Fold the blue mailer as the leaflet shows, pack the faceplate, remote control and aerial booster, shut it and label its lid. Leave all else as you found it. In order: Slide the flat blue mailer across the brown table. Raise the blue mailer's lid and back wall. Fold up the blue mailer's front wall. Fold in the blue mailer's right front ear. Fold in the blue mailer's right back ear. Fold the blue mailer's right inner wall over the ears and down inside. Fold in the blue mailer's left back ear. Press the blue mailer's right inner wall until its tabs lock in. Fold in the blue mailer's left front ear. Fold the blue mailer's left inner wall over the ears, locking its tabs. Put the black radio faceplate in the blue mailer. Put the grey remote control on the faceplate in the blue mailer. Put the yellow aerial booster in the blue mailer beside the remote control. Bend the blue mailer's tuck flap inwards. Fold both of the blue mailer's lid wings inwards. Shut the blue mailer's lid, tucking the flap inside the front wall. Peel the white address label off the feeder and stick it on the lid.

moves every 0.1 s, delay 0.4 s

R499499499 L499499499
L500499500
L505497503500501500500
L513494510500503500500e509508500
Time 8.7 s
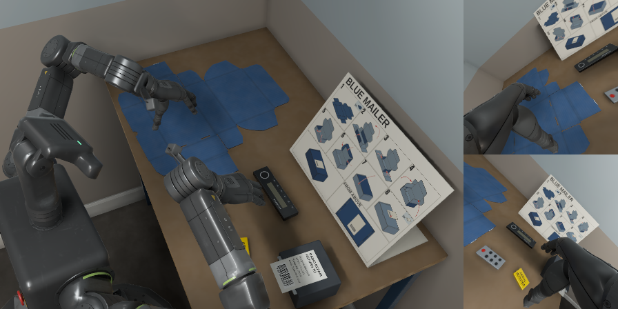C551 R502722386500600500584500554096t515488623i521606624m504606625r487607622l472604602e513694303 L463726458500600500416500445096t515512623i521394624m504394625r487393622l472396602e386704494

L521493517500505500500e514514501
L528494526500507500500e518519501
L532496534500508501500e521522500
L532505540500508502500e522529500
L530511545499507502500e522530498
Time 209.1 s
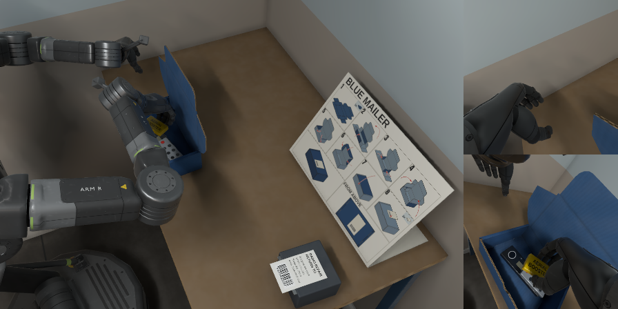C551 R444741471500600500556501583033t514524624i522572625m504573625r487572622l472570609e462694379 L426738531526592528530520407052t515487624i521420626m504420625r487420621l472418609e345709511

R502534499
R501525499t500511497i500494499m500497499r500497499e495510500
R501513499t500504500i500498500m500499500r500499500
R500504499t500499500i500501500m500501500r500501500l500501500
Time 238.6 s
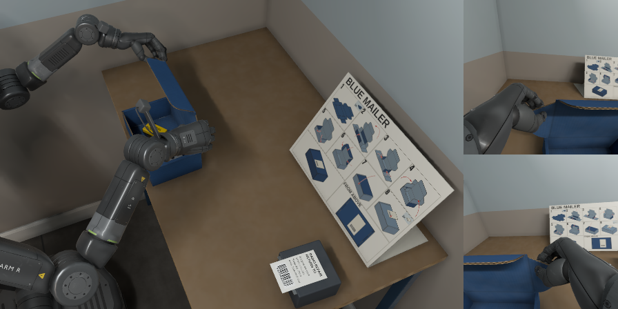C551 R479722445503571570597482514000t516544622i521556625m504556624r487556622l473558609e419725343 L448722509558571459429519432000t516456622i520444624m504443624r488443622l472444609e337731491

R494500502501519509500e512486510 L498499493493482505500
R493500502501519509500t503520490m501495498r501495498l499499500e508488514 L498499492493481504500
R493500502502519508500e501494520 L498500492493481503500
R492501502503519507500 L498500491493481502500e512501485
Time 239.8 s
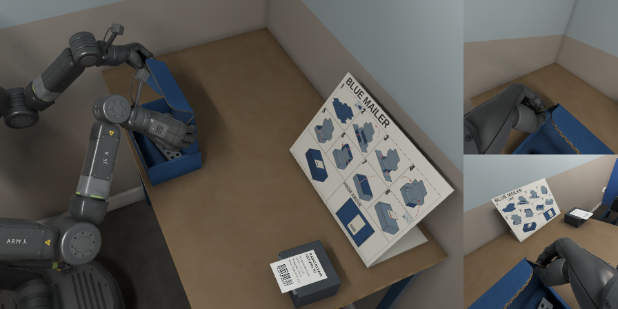C551 R472722447538569562578513439000t516543623i520555625m504556624r487556622l472556609e414724366 L445722503572569492501488401000t515458622i522445624m504443624r488442622l472444609e348736476

R485510499512512492500e490511496 L491508488499488485500e481514488
R483512497512509489500r501498499e481519493 L488511488500491483500e473516487
R482515496512506487500e477523487 L487513489503494482500
R483518495511504485500t503523488 L486516490505497481500t504477489m500505498r500503499l500501500
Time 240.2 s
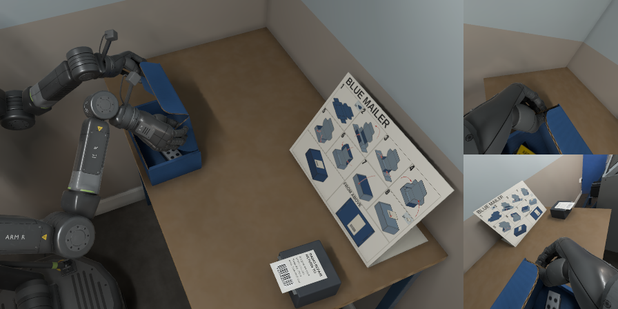C551 R468723447552560561565519426000t516542623i520555625m504556624r487556622l473555608e410727369 L442723499580560504519481404000t515458623i522445624m504444624r488443622l472444609e346737475

R485520495510502483500 L487517491507499481500
R486521495510500482500 L488519492507500481500
R487522495509499482500i500488495r500499500 L489519492508500481500e461508490
R489520496508499485500e482514484 L490517493507501483500e468506489
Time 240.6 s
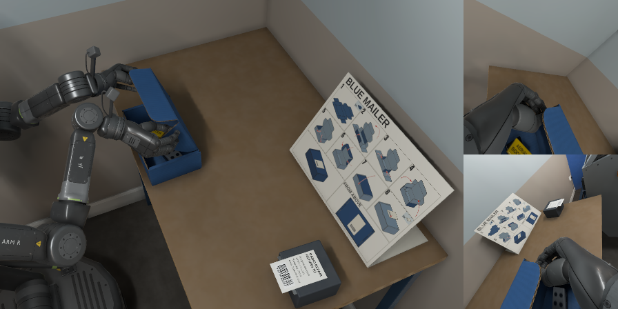C551 R463726445568539562559521422000t516542623i520555624m504557624r488556621l473555608e404733366 L438727496590540516526479406000t515458623i522446624m504443624r488443621l473444609e337743470

R492516497507499488500e470517493 L492513494506501487500e477505486
R494511498505499492500e468515498 L495509495504501492500e486504487
R497507499e480508500 L498504497502501496500
hold
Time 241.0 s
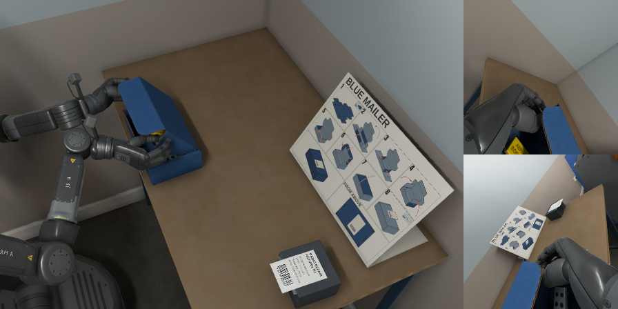C551 R457733442575510565563515424000t516542623i521555624m504557624r488557622l473555608e396741356 L432733493597511520521484404000t516458623i522446624m504443624r488443621l473445609e317748464

hold
hold
Rt502518492i499491496m500496498l500501501 Lt504483493i499507498m500504499r500502499
Rt501514494i499493497m500497499r500499500 Lt503487494i499505498m500503499r500501499
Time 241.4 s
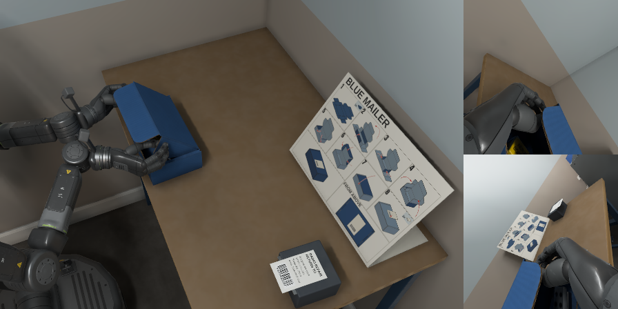C551 R455735442576502565565514425000t516542623i521555624m504557624r488557622l473555608e388745356 L430735492598502519520486403000t516458623i522445624m504443624r488443621l473445609e314749461

Rt501511496i500495498m500498500 Lt502493497i499503499m500502499r500501500
Rt501509497i500496499m500499500l500499500 Lt500499500i500501500m500501500r500501500
Rt501507497 Lt500501500i501500500m500499500r500499500l500499500
Rt500507498i500497499 Lt500501500i501499500m500498500r500498500l500498500
Rt500506498m500499500r500499500 L502499499t500501500i500498500m500497500r500498500l500497500
Lt500502500r500498500l500497500
Li500499499m500498500r500498500
Rt500506498 Li500499499
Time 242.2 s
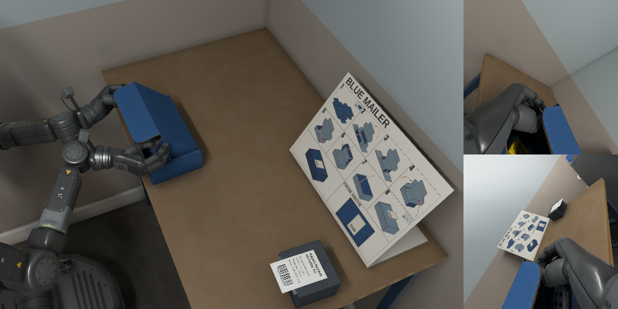C551 R455735442576502565565514425000t516541623i521556625m504557625r488558622l473555609e388745356 L430735492598502519519486403002t515460623i522444625m504443625r487442622l473445609e314749461

Rt500505498i499498499 L499499499t500505500i500496499m500496500r500495500l500494500
L494499498t500507500i499494500m500495500l500493500
L488498497t500509501i499492501m500492501r501493499l500492500
Rt500506498 L484498497t500507501i500496501m500496500r501495499l500494500
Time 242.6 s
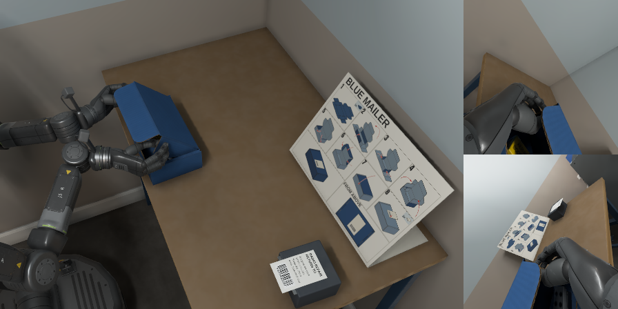C551 R455735442575502566565514425001t516541623i521556625m504557625r488558622l473555609e388745356 L431735492598502519519486403007t515462623i522441624m504439624r487439622l473441609e314749461

L482497498t500507501i500496501m500496501r500495500l500493500e483501492
L481496499m500499500r499498501e482501488
R500501500 L478494502t500506500i500495500m500497500r499497501l500494500e478500489
L473491508i500496500m500497500r500498500e474498490
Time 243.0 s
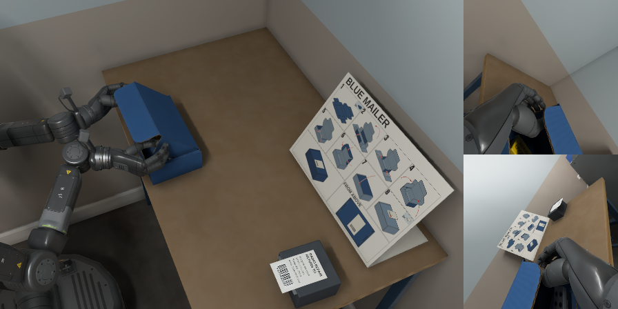C551 R455735442575502566565514425001t516540623i521556624m504557625r488558622l473555609e388745356 L428735491598503519519486403019t515468623i521435624m504433625r488433621l473434609e311749460

L470488513500500501500t500505500i500496500m500496500r500497500l500496500e472496494
L470486514501501502500t500504500i500496500m500496500r500497500l500497500
L478485511503502505500t500505500i500496500m500496500r500496500l500496500
L489485506505504510500i500497500
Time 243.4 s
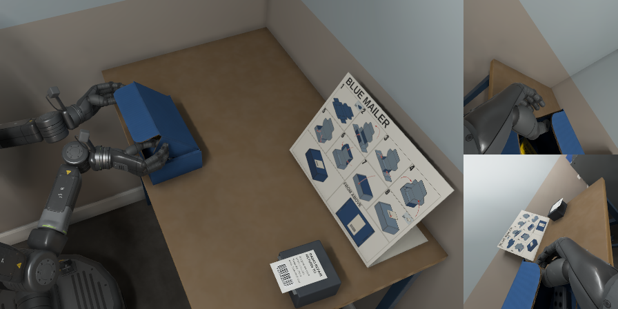C551 R455735442575502566565514425001t516540623i521556624m504557625r488558622l473555609e388745356 L420734491598503519519486403030t515476624i521431625m504430625r487429622l473427609e304750457

L500486500507506514500t500504500i500497500m500497500r500497500l500497500
L505486497508507516500t500502500r500498500
L507487495508507518500t500503500i500497500m500497500r500497500l500497500e513491536
L508486495508507518500e517490536
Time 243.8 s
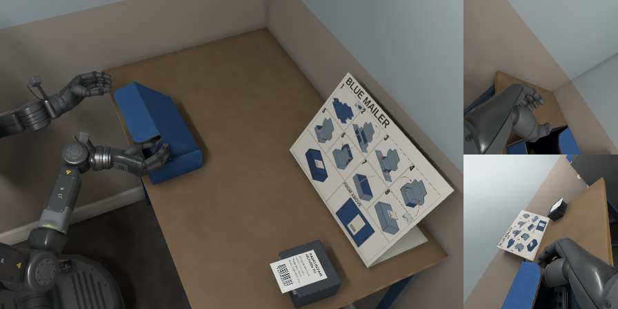C551 R455735442575502566565514425001t516540623i521556624m504558625r488558622l473555609e388745356 L408728496598507517517490402042t515482624i521425625m504424625r487424622l472422609e292746461

L508486495508507518500t500503500i500497500m500497500r500497500l500497500e520490533
L508487495509508518500e522490529
L508487494509508517500t500503500i500497500m500497500r500497500l500498500e525489527
L508487494508507517500e528489526
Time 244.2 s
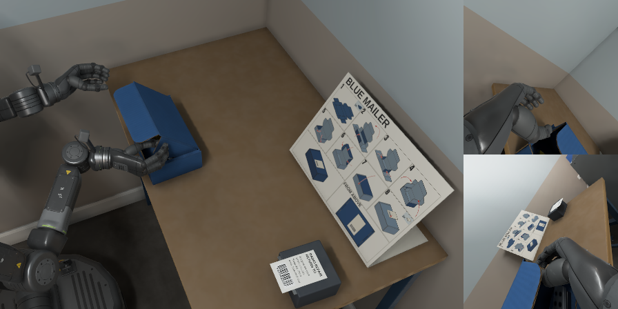C551 R455735442575502566565514425001t516540623i521556624m504558625r488558622l473555609e388745356 L409724495596526510510501401048t515485624i521422625m504422625r487421622l472419609e294744471

L508486494508507517500t500503500i500497500m500497500r500497500l500497500
L509487494508508518500
L509487495508508518500t500503500i500497500m500497500r500497500l500497500
L509486494508507518500
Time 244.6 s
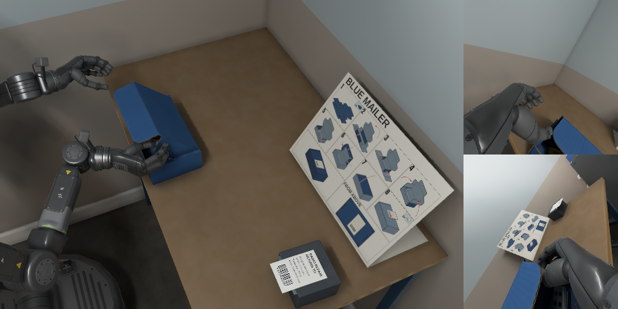C551 R455735442575502566565514425001t516540623i521556624m504558625r488558622l473555609e388745356 L412719492586550505496516401055t515488624i521418625m504418625r487418622l472416609e306738486

L509487494508507517500t500503500i500497500m500497500r500497500l500498500
L510488493508508517500
L511490492507509517500t501502500i500498500r500498500l500498499
L513491491505510516500
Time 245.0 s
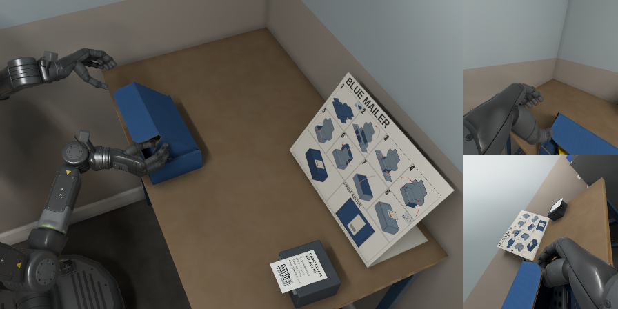C551 R455735442575502566565514425001t516540623i521556624m504557625r488558622l473555609e388745356 L414715491574568503483523404060t515491624i521416625m504415625r487415622l472412609e316735492

L515494489503512515500t500502500i500499500m500499500r500499500
L517497487501513515500l500497499
Ri500499500 L519499486500514515500i500499500r500499500
L520501485499514514500
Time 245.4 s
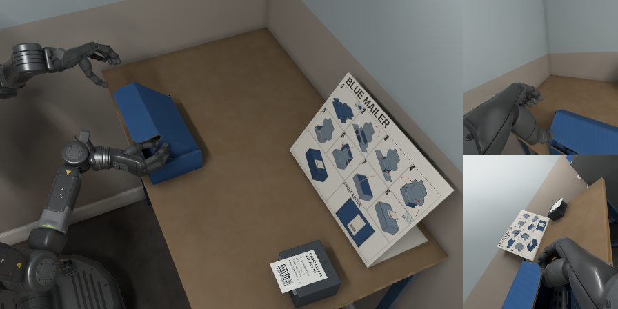C551 R455735442575502566565514425001t516540623i521556624m504557625r488558622l473555609e388745356 L418711488553585504465527410066t515493624i521413625m504413625r487412622l473412610e334727497

L520502484498515513500m501499500l499497499e524486498
L520502482498515513500
L520502483498515514500t500501500i499499500m500499500r500499500
L520503482498515514500
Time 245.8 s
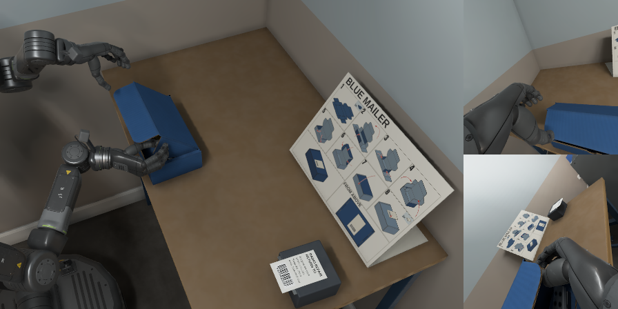C551 R455735442575502566565514425001t516540623i521556625m504557625r488558622l473555609e388745356 L424711483534594497444518419068t515495624i522412625m503412625r487411622l473411609e346721497

L519504482498515514500i500499500m500499500l500497499
L519504481498515514500e523480496
L517504482498515513500e520475501
L516505483498514512500e518475502
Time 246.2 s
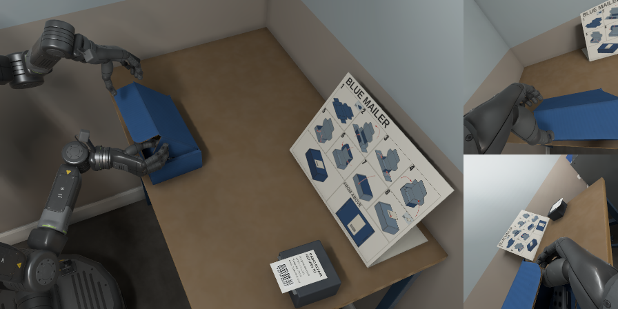C551 R455735442575502566565514425001t516540623i521556625m504557625r488558622l473555609e388745356 L432712476514598489426503432069t515495624i521411625m504411625r487411622l473411609e356716495

Rt500503499i500499500r500499500 L512512486498511510500e513485499
Rt499500500i500501500m500499500r500499500 L508520490499506506500e504498498
Rt500499500m500501500r500501500l500501500 L503521495499503502500
R500499500500500500500t500499500i500502500m500502500r500502500l500502500 L500516498
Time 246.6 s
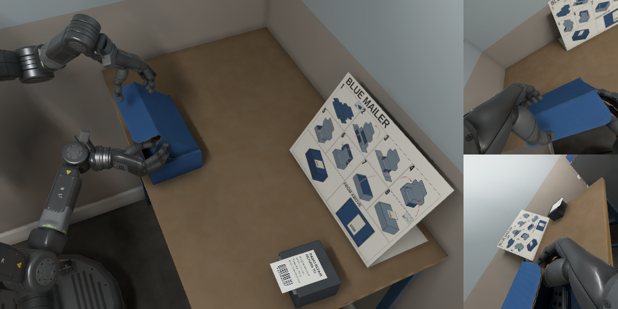C551 R455735442575502566565514425001t516540623i521556625m504557625r488558622l473555609e388745356 L438715469491599485415485450070t515496624i521411625m504410625r487410622l473408608e365707494

R497499498i500501500m500501500r500501500l500501500 L499507500500500500500
R493498494i500501500m500501500r500501500l500501500
R489497491t500494500i500505500m500505500r500505499l500506500 L498501498
R487496489t499489500i500508500m500509500r500509499l500512500 L497502497501500498500
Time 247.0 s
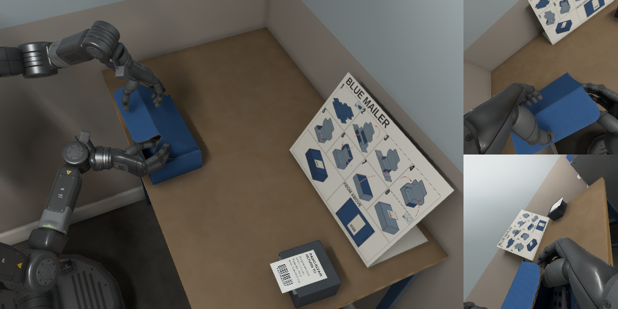C551 R455736442575503566565514425004t516539624i521557625m504558625r488559623l473555609e388745356 L441722466482597485412477458070t515496624i521411625m504410625r487410622l473408608e366707494

R486496487t499493500i500504500m500504500r500505499l500509500 L494507496503500494500
R487496484t499491500i500507500m500507500r500506500l500509500 L489514495506500490500m500501500
R487493478m500504500r500502500 L486519493508500488500m500502500
R488490471t500492500i500508500m500507500r500506500l499508500 L485520493508500487500
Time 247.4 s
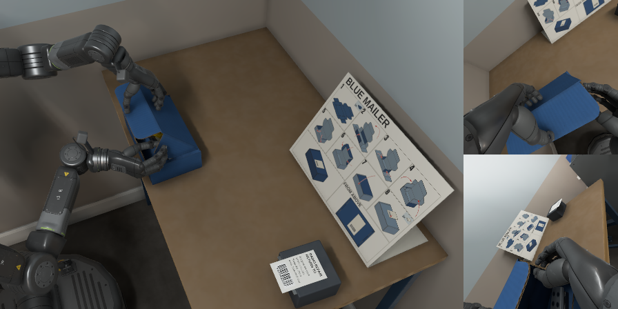C551 R453735440575503566565514425007t516538624i521559625m504561625r488562623l473558609e387746354 L441723466482597485412477458071t515496624i521411625m504409625r487410622l473408608e366708494

R491487467499499500500t501495501i500504501m500503500r500503500l499504500e499501468 L488516493506500489500m499502501
R494485467499497500500t504490501i500505500m500504500r500505500l500506500e503499466 L492513495504500494500t502497501
R499490473496494501500t501494500i500504500m500504500r500504500l500504500e506496465 L497506497502500497500t501499500
R504495483493490501500t500496500i500504500l500504500e511494468 Lm500502500
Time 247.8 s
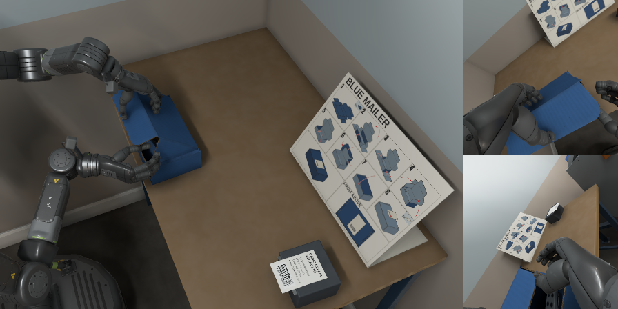C551 R448734434575503566565514425027t514527624i521568625m504569625r487569622l473570609e384747348 L438728465494600492410491457072t515497624i521410625m504410625r487410622l472408608e359713495

R508497492490487501500t499498500i500503500m500503500r500503500e517490470
R510499497488485501500e521487471 Lm501502500
R510499499487484501500t500499500i500502500r500502500l500502500e523484473
R510500500487484502500t500499500m500501500e525482474 L499500499
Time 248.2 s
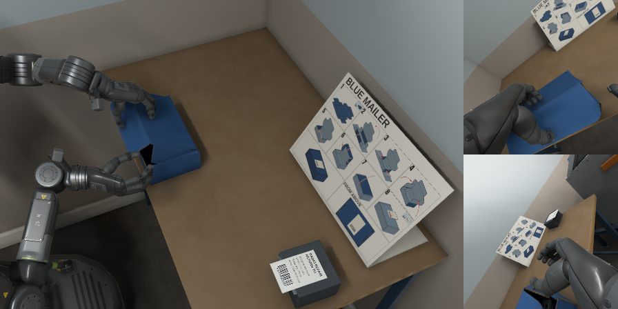C551 R445729421571506570569512429042t516518624i521575625m504575625r487575622l473578609e386746331 L435733463505600499410504456070t515496624i521410625m503410626r487410622l472408608e353717496

R510500500488484502500t500498500i500502500m500502500r500502500l500502500e526480476
R510499501488483502500e527477477
R509500501488483502500t500498500i500502500m500502500r500502500l500502500e526475478
R509500502487484501500e526473481
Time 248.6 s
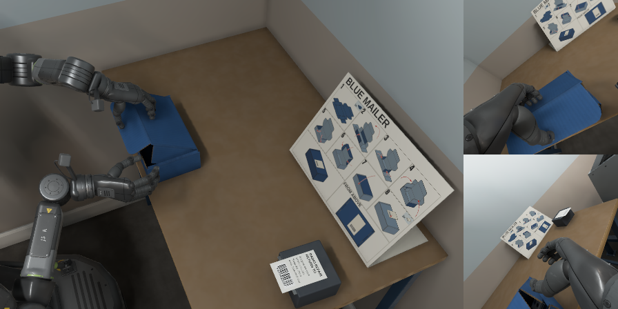C551 R448730420557518580581503442046t515517624i521577625m504577625r487578622l472579609e392742323 L436733463505600499410504456071t515496624i521410625m504411625r487410622l472408608e353717496

R509500502487484501500t500498500i500502500m500501500r500502500l500502500
R509500503488484502500i500501500m500501500
R509501503488483502500t500498500i500502500m500502500r500502500l500501500 Lm501502500
R508501504487483502500i500501500
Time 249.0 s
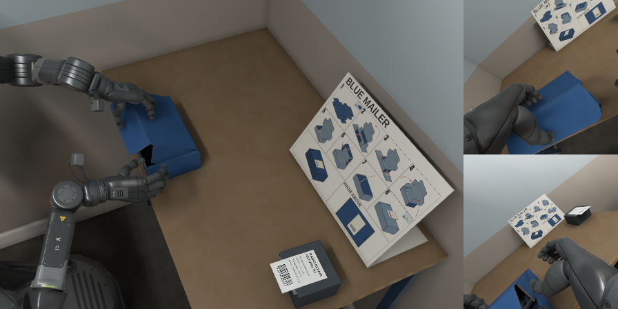C551 R452731421537534587592497462049t515515624i521579625m504579625r487580622l472582609e403734314 L435733463505600499410504456071t515496624i521410625m504410625r487410622l472408608e353717496

R508502504487483502500t500498500i500502500m500502500l500501500
R508501505487484502500r500501500
R507502505487484502500t500498500i500502500m500502500r500502500l500502500
R506502506487484502500m500501500
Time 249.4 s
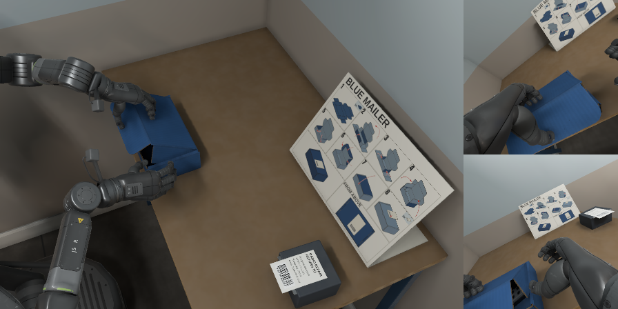C551 R455732423513551585599494488053t515513624i521581625m504581625r487582622l472584609e415719308 L436733463505600499410504456071t515496624i521410625m504410625r487410622l472408608e353717496

R506502505488484502500t500498500i500502500m500502500r500502500l500502500
R505502506488483502500i500501500m500501500e520470509
R504502504490487501500e516476509 Lm500502500
hold
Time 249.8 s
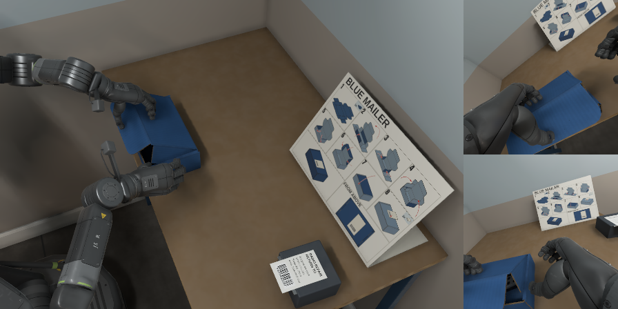C551 R458734425494566575599497512057t515511624i521583625m504583625r487583622l472586609e424707308 L436733463505600499410504456071t515496624i521410625m504410625r487410622l472408608e353717496

R499500500498498500500
R498499500
hold
hold
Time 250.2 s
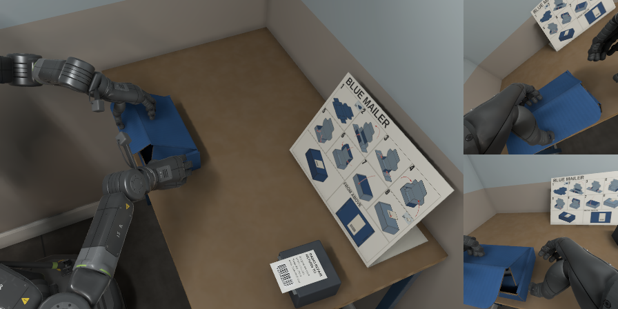C551 R460736426479576561595502531060t515509624i521584625m504584625r487585622l472587609e430698311 L436733463505600499410504456071t515496624i521410625m504411625r487410622l472408608e353717496

hold
R500499501498497500500
R501500502496494501500
hold
hold
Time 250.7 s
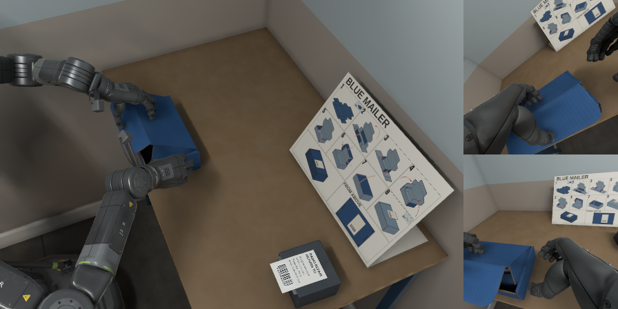C551 R460736426478577560595502532060t515509624i521584625m504584625r487585622l472587609e430698311 L436733463505600499410504456071t515496624i521410625m504410625r487410622l472408608e353717496

hold
hold
R497503510
R496508519499501500500
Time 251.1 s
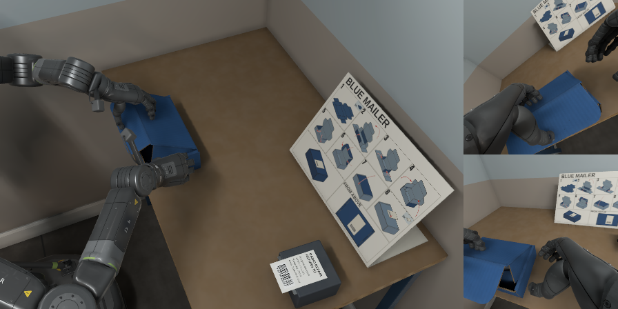C551 R460736426474578557593504537060t515509624i521584625m504584625r487585622l472587609e432696313 L436733463505600499410504456071t515496624i521410625m504411625r487410622l472408608e353717496

R494516527
R495521527500501499500
R496525521
R497524513 L499500500501500499500t500497500i500501500r500503500l500503501
R498519506500501500500e498508508 L499502501503500495500t500498500m499502500r500501500l500502501
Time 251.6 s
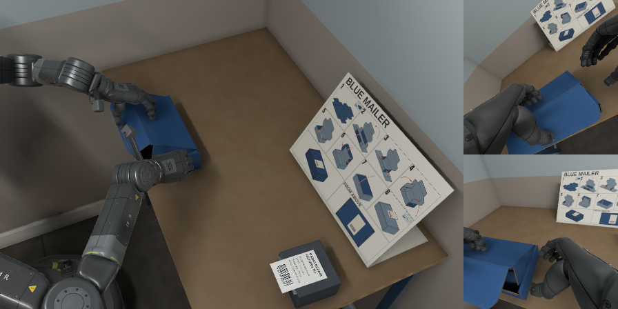C551 R459739431475579556593504536060t515509624i521584625m504584625r487585622l472587609e432698316 L436733463505600499410504456071t515496624i521410625m504410625r487410622l472408608e353717496

R498514502 L498504501506500490500t500497500i500503500m500501500r500502500
R498511500 L498507502508501486500t500495500m500501500r500505500l500505500
L498508503509501484500t500492500i500504500m500501500l500505500
Rt496501500 L499509504509501482500t500491500i500504500m500503500r500505500l500503500
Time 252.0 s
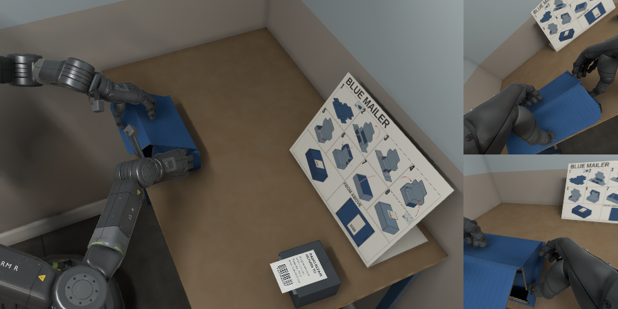C551 R458748439475579557593504535061t516508624i521584625m504584625r487585622l472587609e432705325 L436733463507600501410507457069t515496624i521411625m504411625r487412622l472410609e352718497

Rt495501500i500501500 L501508504509500482500t500492500i500505500m500504500r500504500l499501499
Rt494501500 L502508504509499483500t499493500i499505500m500504500r500504500l499501498
Rt493502500i499501500 L502507503509499484500t499493500i499505500m500504500r500501500l499501498
L503507503509499485500i500504500m500503500r500501500l499501498e486508497
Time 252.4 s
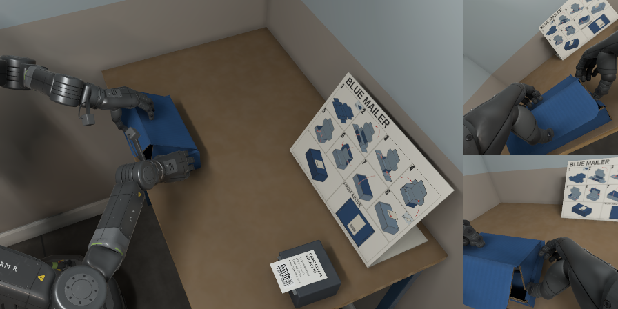C551 R459749439475578557593504535061t519508624i521584625m504584625r487585622l472587609e432705325 L436735463525596511413527459063t516491624i521414625m504412625r487416622l473417611e346721498

Rt492502501 L503507504508499486500t499494500i500505500m500503500r500502500l500501499e489507497
Rt492502501i500500501 L503509504507499489500i500505500m500503500r500501500l500502500
Rt491502501 L502511503505499493500t498495500m500503500r500501500
L501513502500499502500i500504500r500501500
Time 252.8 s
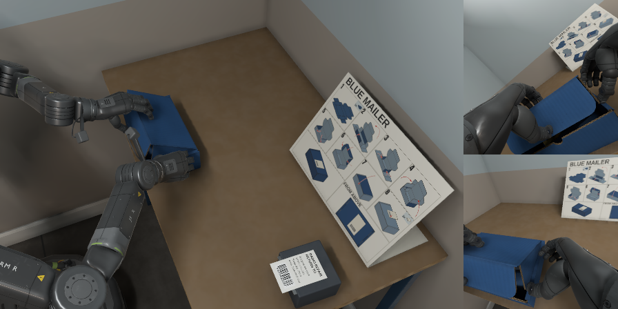C551 R459749439475578557593504535061t518508624i521585625m504584625r487585622l472587609e432705325 L437737464546586523422552464053t516485624i521418625m504417625r487419622l473420610e338726497

Rt493500500i500501500 L499516502495499511500t498499500i500505500r500502500
Rt497503499i500499499m500499500 L499513503492500516500r500501500
Rt498506499i500498500 L499508503491500518500i500503500m500501500
Rt498506499i500498500 L500504503490501518500t501498500i500499500m500499500
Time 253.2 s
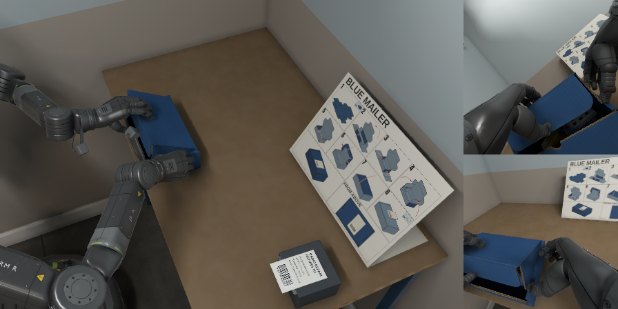C551 R458749439475578557593505535060t517510625i521585626m504584625r487585622l472587609e432704326 L438739465557576531430565469047t516481624i521419625m504419625r487420622l472422609e335728496

Ri500497500 L500503503490501518500t501500500i500498500r500499500e515488504
Rt497505500 L499503502490501518500i500498500m500499500l500499500
Rt497504500i500498500 L499504502490500518500t500501500
Rt497503500m500501500 L498506501490500517500
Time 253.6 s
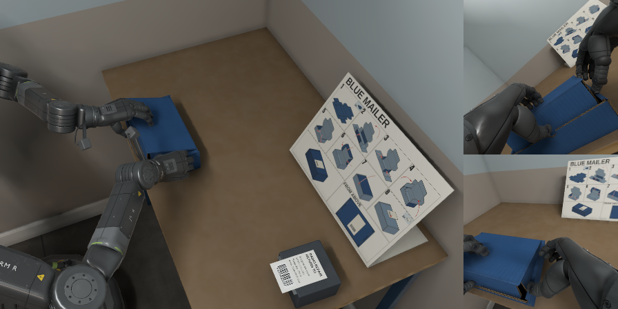C551 R458749439475578557593504535060t518509624i521585626m504583625r487585622l472587609e432705325 L436743464538590520418543462047t515482624i521421625m504420625r487421622l472422609e339727496

Rt497503500 L498506501491500516500i500503500m500503500r500503500
Rt497502500 L497508500492500515500i500505500m500505500
L496509500493500513500t500499500m500505500r500503500l500501500
Ri499500500 L496509500495500510500
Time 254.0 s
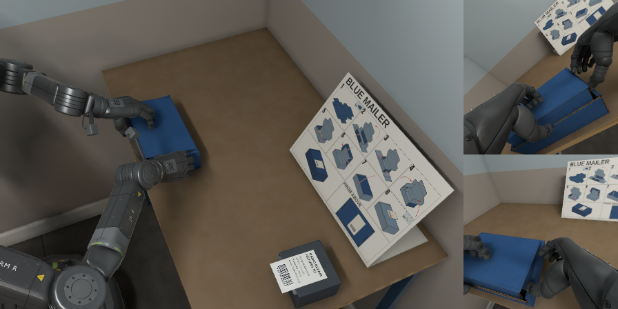C551 R459749439475578557593504535060t518509624i521584625m504583625r487585622l472587609e432704325 L435744464519598509411521459050t515483624i521419625m504417625r487420622l472421609e343723497

L497506501497500506500m500505500
L499502501498500503500m500505500
hold
Lt500498500i500501500m500500501
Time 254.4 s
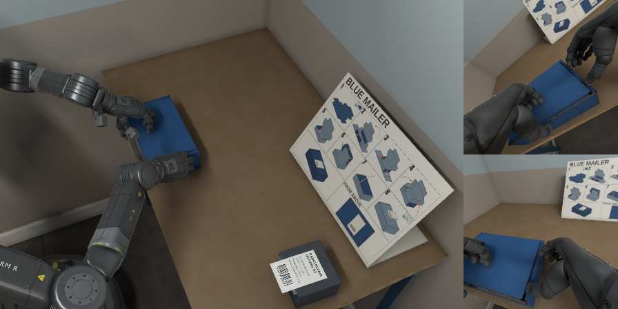C551 R459749439475578557594504535061t519508624i522584625m504584625r487585622l472587609e432705325 L434747463501600499409501458047t515483624i521423625m504418625r487423622l472422609e347722496

Rt496502500 Lt500493499i500504500m500501500
Lt500492499
R498505501 L498497501t499502500i500499500m500503500
R498499499 L497490500m500504500
R498491494499502498500 L497481503499502501500t500504500i500499500m500504500r500501500l500501500
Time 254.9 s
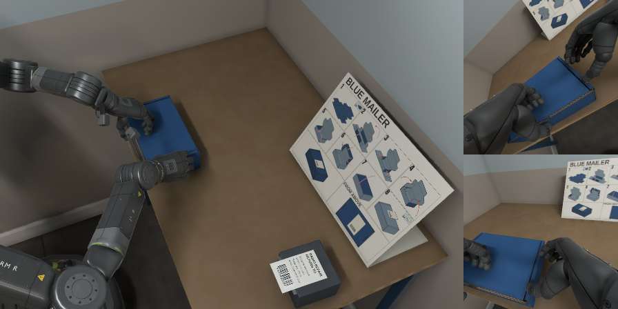C551 R459749439475578557593504535061t519508624i521584625m504584625r487585622l472587609e432705325 L433747463498600497409497458043t516481624i521424625m504422625r487424622l472422609e348722495

R497480488499504496500 L498476508500506502500t500501500m500502500e504485512
R493474481499507494500i500499500m500499500r500499500l500499500 L500476516500511503500i499500500m500499500r500503500l500503500
R487475475498511491500 L502480523500516505500t500495500i500502500m500501500
R483478473497514488500t500503500r500498500l500498500 L504485528500519506500t500498500m500502500l500501500
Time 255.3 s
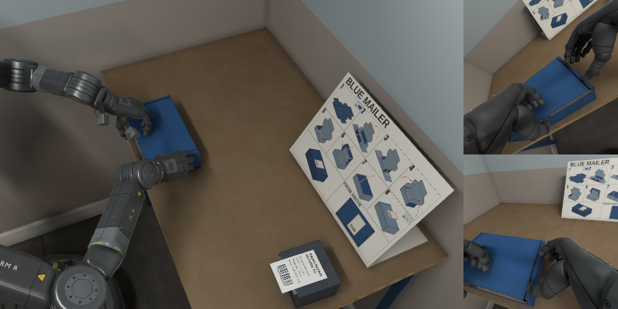C551 R458749439475578557594504535061t518509624i521585625m504584625r487585622l472587609e432704325 L433746463497600497409496458040t515480624i521425625m504424625r487424622l472422609e348721496

R482480472497516487500t501508500i500497500m500499500 L505486529500520506500i500501500m500501500r500503500l500503500
R482480472497516487500t500502500i500499500r500498500l500498500e494505491 L506487529500520506500t500495500i500503500m500501500r500505500l500505500
R482481472497516487500t500505500i500497500m500498500e496504496 L506487528500519506500t500496500i500505500m500504500l500504500
R483482473497515488500t500498500m500498500r500498500 L507487528500519506500t500496500r500505500l500504500
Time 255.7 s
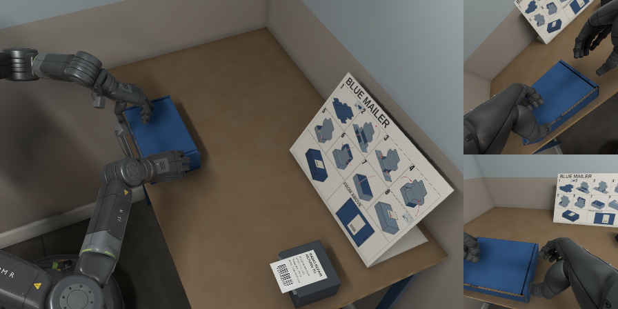C551 R456740430490582557597495524059t515510624i521584625m504583625r487584622l473586609e429705317 L433737470491600498404491475038t515479624i521426625m504426625r487427622l472425609e349713503

R484483475497514489500t500499500m500498500l500499500 L507487527500520506500t500497500i500505500m500504500r500503500
R488487481498511491500 L506488523500518506500t500497500i500504500m500504500r500503500l500503500
R493493490 L504491518500514504500t499500500i500501500m500501500
R497498496499502498500 L502494511501509502500t500496499i500502499m500501500
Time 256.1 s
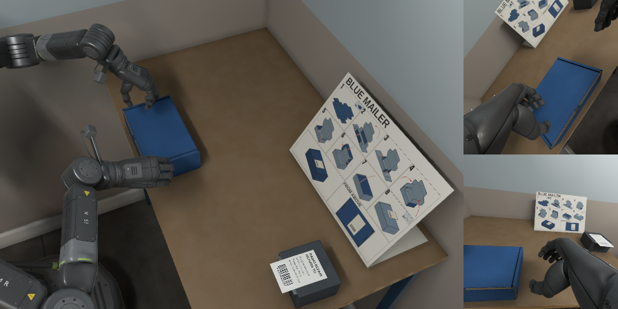C551 R451733420515583554598480504053t515514624i521582625m504583625r487582622l473584609e428706315 L435733481483599501401483499031t515475624i521429625m504428625r487431622l472429609e350707506

L500497505501504501500t500499500i500501500m500502500
Lt500498500m500501500
Lt500495499i500503500m500501500
Lt500500501i500501500m500501500
